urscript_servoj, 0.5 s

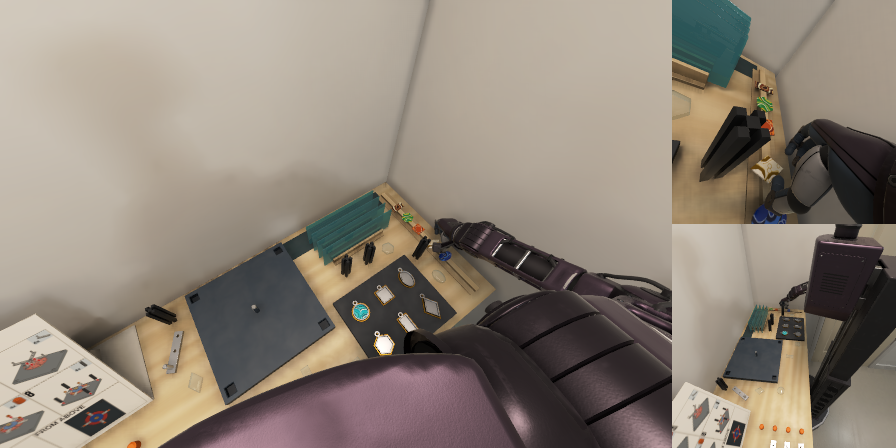R joints -17 60 -15 93 21 -34 55, 365 -425 880, 0 0 -100, 94 -33 0, 18, tips 14 18 91, 14 61 91, 5 37 63, -8 34 56, -18 33 50. Torso joints 848. Base. Camera 115 -26 1555, 50 -17 -85, -33 -95 0
servoj([-0.3050, 1.0499, -0.2641, 1.6297, 0.3696, -0.5853, 0.9585])
rq_move(198)
set_thumb([0.014, 0.018, 0.091])
set_index([0.014, 0.061, 0.091])
set_middle([0.005, 0.037, 0.063])
set_ring([-0.008, 0.034, 0.056])
set_little([-0.018, 0.033, 0.050])
set_torso([0.848])
set_base([0.000, 0.000, 0.0000])

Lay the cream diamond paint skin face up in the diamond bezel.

servoj([-0.2619, 0.9816, -0.2949, 1.5682, 0.3318, -0.5681, 0.9323])
set_index([0.014, 0.060, 0.091])
